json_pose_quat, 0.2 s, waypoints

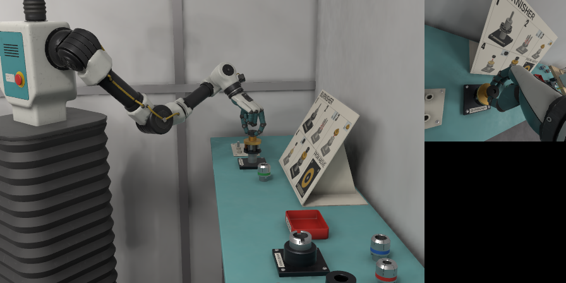R 547 -409 127, 0 1 -100, 17 -98 -1, 26, tips 15 27 124, 24 68 126, 5 68 125, -9 40 62, -20 39 56. Base. Camera -884 -1444 578, 73 63 -27, 65 -76 -2
{"arm": {"position": [0.547, -0.409, 0.127], "rotation": [0.004, -0.996, -0.087, -0.003], "gripper": 0.026, "thumb": [0.015, 0.027, 0.124], "index": [0.024, 0.068, 0.126], "middle": [0.005, 0.068, 0.125], "ring": [-0.009, 0.040, 0.062], "little": [-0.020, 0.039, 0.056]}, "base": [0.000, 0.000, 0.000]}

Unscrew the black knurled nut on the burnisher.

{"arm": {"position": [0.546, -0.409, 0.127], "rotation": [0.001, -0.938, -0.346, -0.005], "gripper": 0.011, "thumb": [0.016, 0.044, 0.119], "index": [0.022, 0.058, 0.123], "middle": [0.005, 0.059, 0.122], "ring": [-0.009, 0.040, 0.059], "little": [-0.020, 0.039, 0.054]}}
